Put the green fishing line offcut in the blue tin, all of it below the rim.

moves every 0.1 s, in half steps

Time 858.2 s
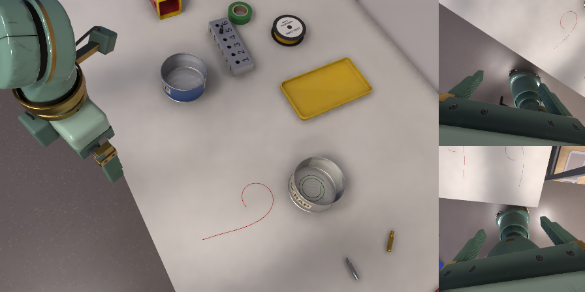C564 R516620224500600500572500431110e558574167 L464622303501600500573500432110e395591297

L500498498
B501500498
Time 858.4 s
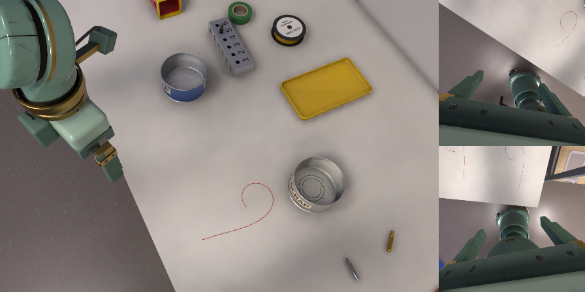C564 R517620224500600500572500431110e558574167 L464622303501600500573500432110e395591297

R498498498 B504499493
R500498498 L500500500 B508498486
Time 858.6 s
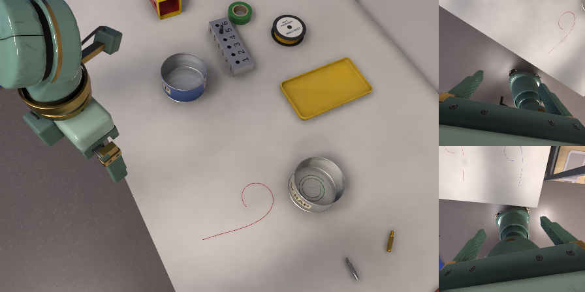C564 R518619223500600500571500430110e558574166 L466622303501600500572500431110e396591298

B512498480
B515497474
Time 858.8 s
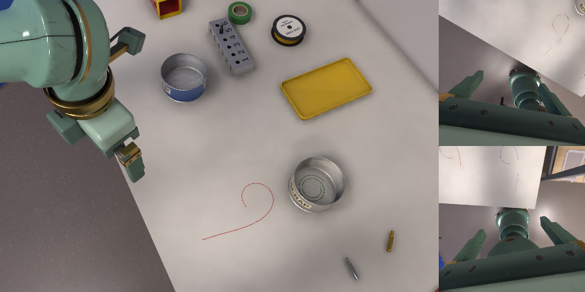C564 R522619222500600500569500428110e560574164 L473622303501600500570500428110e402591301

B518496469
B520495465
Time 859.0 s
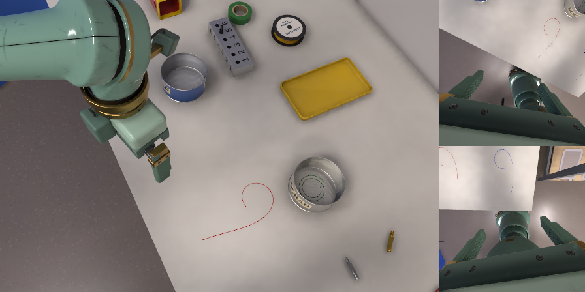C564 R528619220500600500565500424110e564574160 L483622304501600500566500425110e411591304

B522495463
B522495462
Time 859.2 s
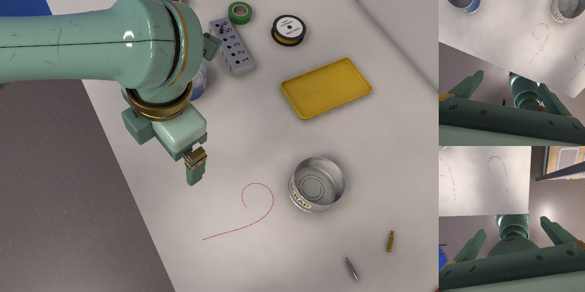C564 R535619218500600500561500421110e567574156 L495622303501600500562500422110e423591307

B522495461
B521495463
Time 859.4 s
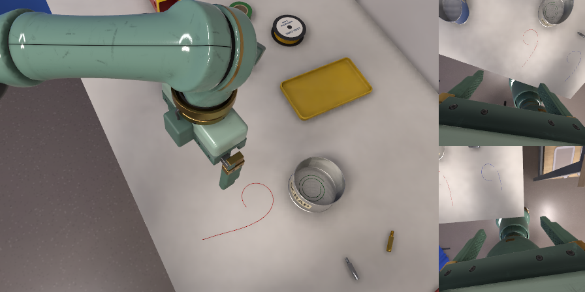C564 R542619214500600500557500418110e570574151 L506622302501600500558500418110e435591310

B520496466
B517497471
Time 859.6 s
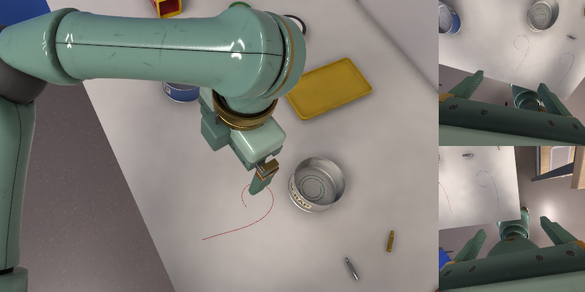C564 R548620211500600500553500415110e573574147 L516622301501600500554500416110e446591313

B514497476
B510498482
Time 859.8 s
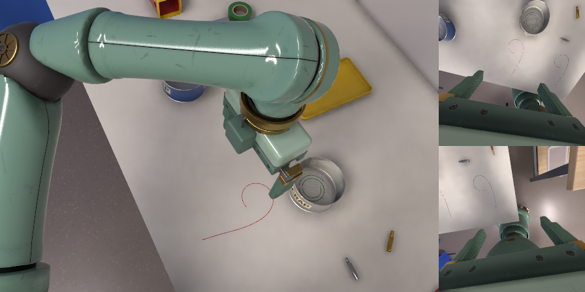C564 R552620209500600500550500413110e575574143 L523622300501600500551500414110e454591314

B506499489
hold
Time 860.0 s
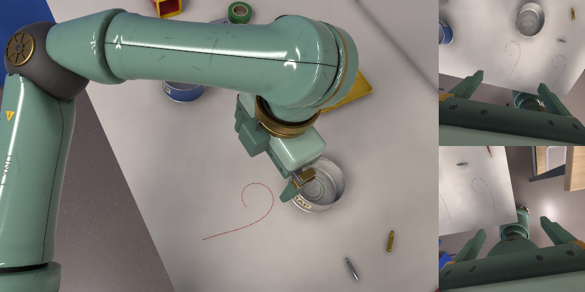C564 R553620208500600500549500413110e576574142 L526622299501600500550500413110e458591314

hold
hold
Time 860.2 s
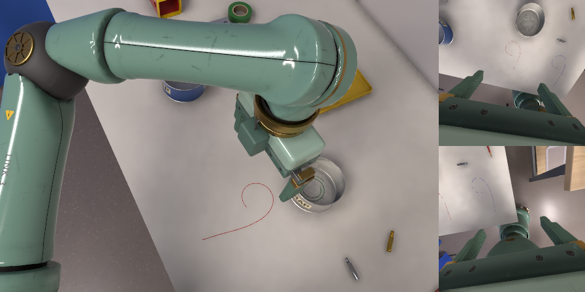C564 R553619209500600500549500413110e576574141 L525622299501600500550500413110e458591314

hold
L508504502500500500460
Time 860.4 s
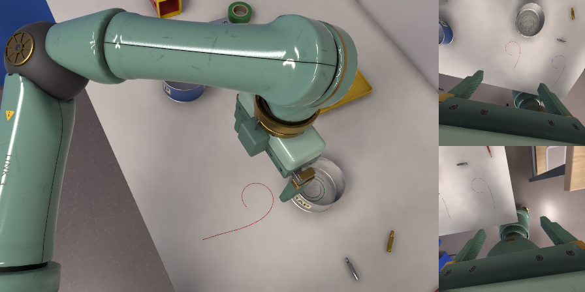C564 R553620209500600500549500413110e576574141 L526622299501600500550500413110e458591314

L520510505500500500460
L539522510500500500460
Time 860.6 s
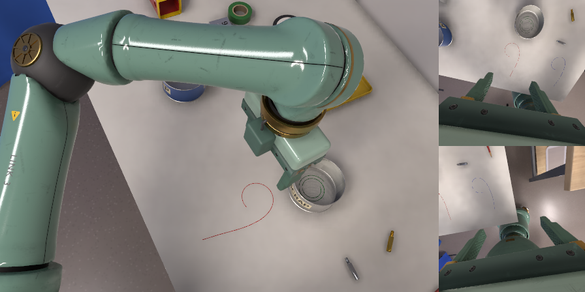C564 R553619209500600500549500413110e576574141 L528624300501600500550500413069e460592314

L557532513500502500460
L573544518500502500460
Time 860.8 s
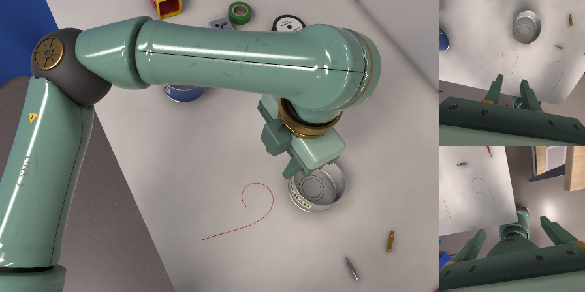C564 R553619209500600500549500413110e576574142 L535628302500600500549500413024e464593314

L583554522500502500485
L583562522502504498500
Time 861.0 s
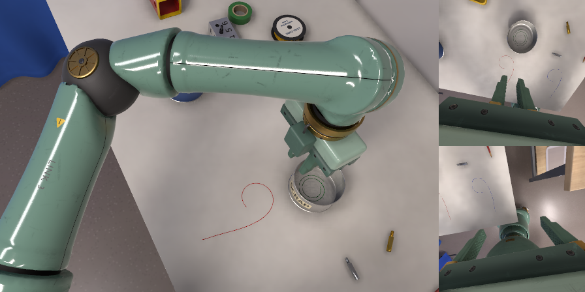C564 R553620209500600500549500413110e576574142 L544634304499600499549500413020e472596313

L581568520502504498500
L575574518
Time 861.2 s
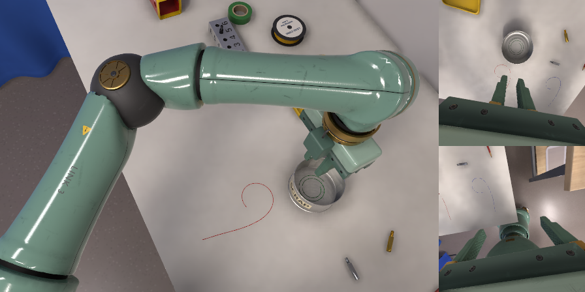C564 R553619209500600500549500413110e576574142 L552641306499600500547500412020e480601312

L569578517502502498500
L555578515
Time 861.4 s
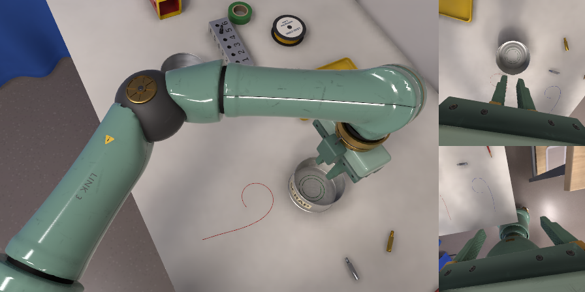C564 R553620209500600500549500413110e576574142 L559650308499600500547500412020e486606310

L539570510502502498500
L522550507
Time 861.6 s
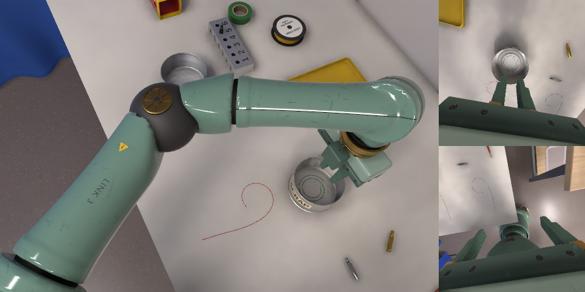C564 R553620209500600500549500413110e576574142 L562657309499600500546500411020e490610308

L512530503
L506514502
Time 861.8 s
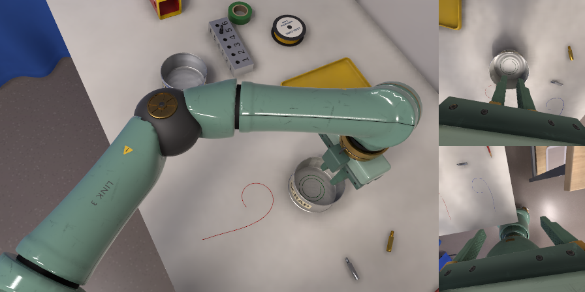C564 R553619209500600500549500413110e576574142 L563659309499600500546500411020e491612308

hold
hold
hold
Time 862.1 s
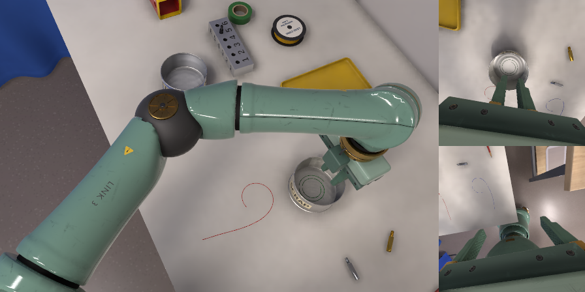C564 R553619209500600500549500413110e576574142 L563660309500600500546500411020e491613308

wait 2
L498498498
hold
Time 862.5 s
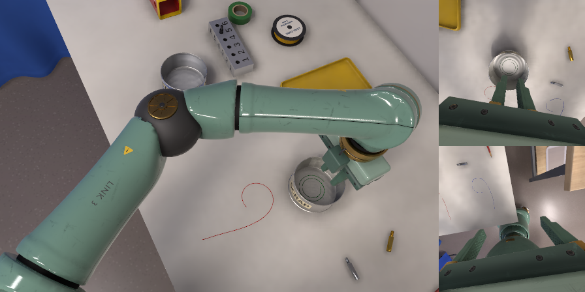C564 R553620209500600500549500413110e576574141 L563660309500600500546500411020e491613308

hold
hold
L500504494
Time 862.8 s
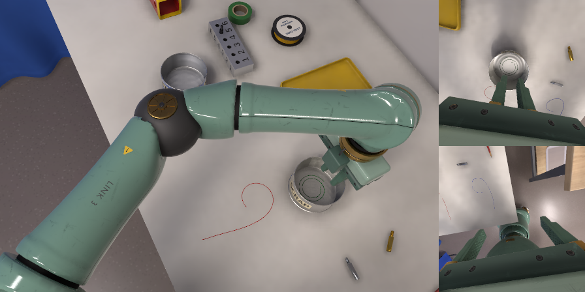C564 R553620209500600500549500413110e576574141 L563660309500600500546500411020e491613308

L499514490
L499532486
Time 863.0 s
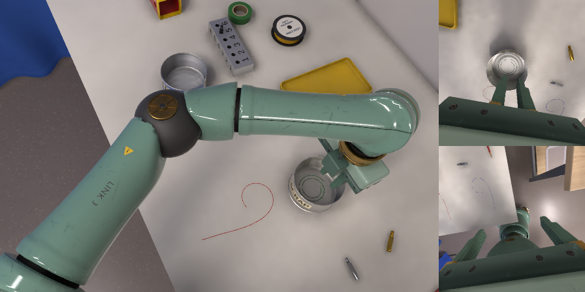C564 R553619209500600500549500413110e576574141 L563662308500600500546500411020e491613308

L499548486
L499564488
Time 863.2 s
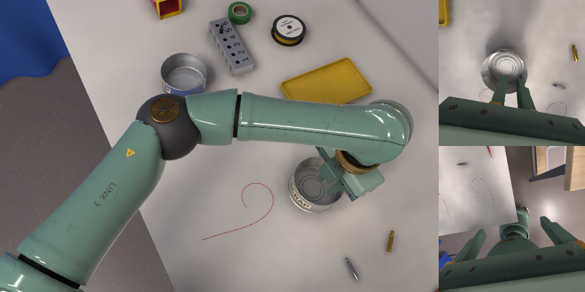C564 R553619209500600500549500413110e576574141 L564668306500600500546501411020e491616308

L500570494
L500562496
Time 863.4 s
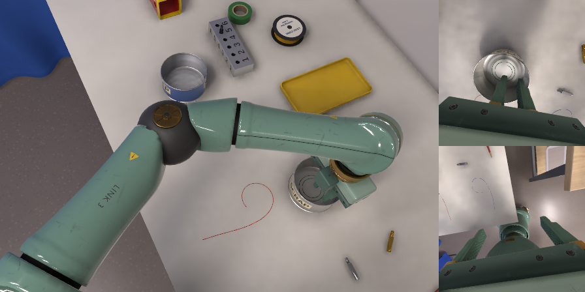C564 R553620209500600500549500413110e576574142 L564675306499600500546501411020e491620308

L502548496
L500532496
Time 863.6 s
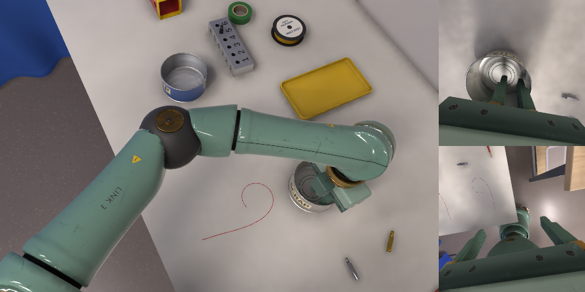C564 R553620209500600500549500413110e576574142 L564680306500600500546500411020e491623307

L500520498
L498514500
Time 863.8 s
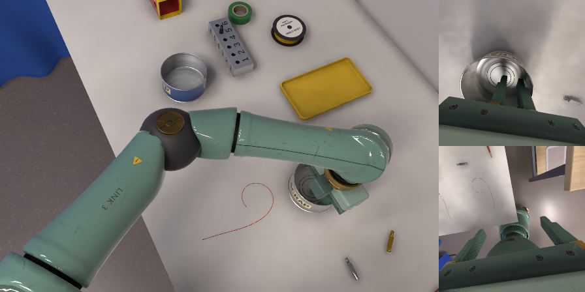C564 R553619209500600500549500413110e576574142 L564682306500600500546501411020e491625307

L500508500
hold
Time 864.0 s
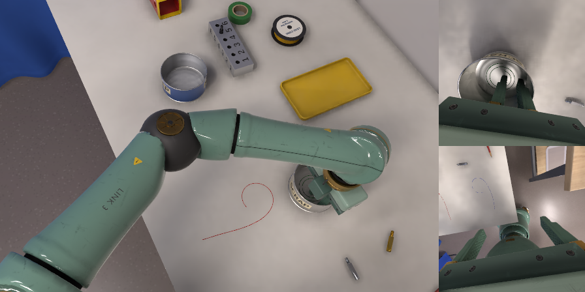C564 R553620209500600500549500413110e576574142 L564683306500600500546500411020e491625307

hold
hold
L498500500
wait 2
L500500498500500500480
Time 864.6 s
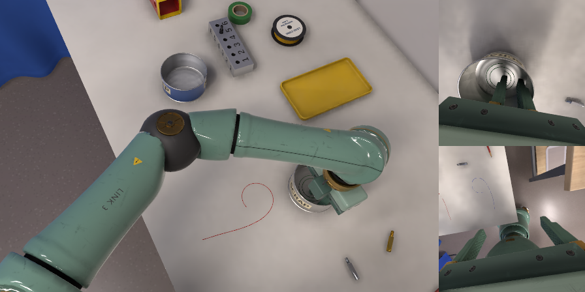C564 R553620209500600500549500413110e576574141 L564683306500600500546500411020e491625307

hold
hold
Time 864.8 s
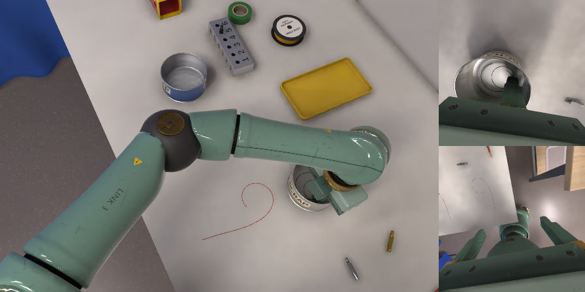C564 R553619209500600500549500413110e576574142 L564683305500600500546500411000e491625307

hold
hold
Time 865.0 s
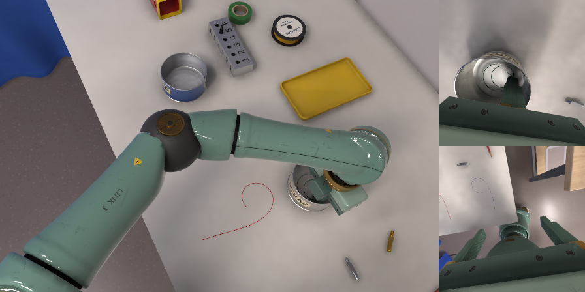C564 R553620209500600500549500413110e576574142 L564683305500600500546500411000e491625307

L498494502
L498484502
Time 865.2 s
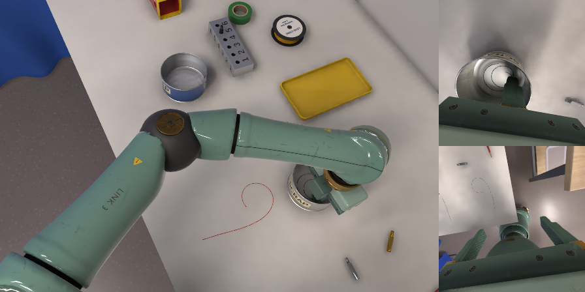C564 R553620209500600500549500413110e576574142 L564682306500600500546500411000e491625307

L498468502
L498454502
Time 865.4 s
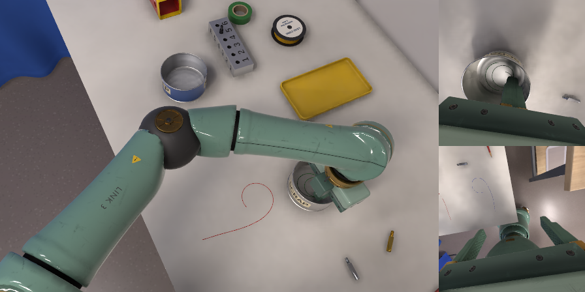C564 R553620209500600500549500413110e576574142 L564679306500600500546500411000e491624308

L496436504
L496424506
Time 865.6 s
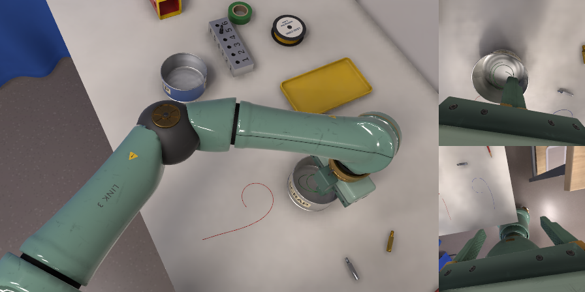C564 R553620209500600500549500413110e576574142 L563672307500600500546500411000e491620308

L494418506
L494418506
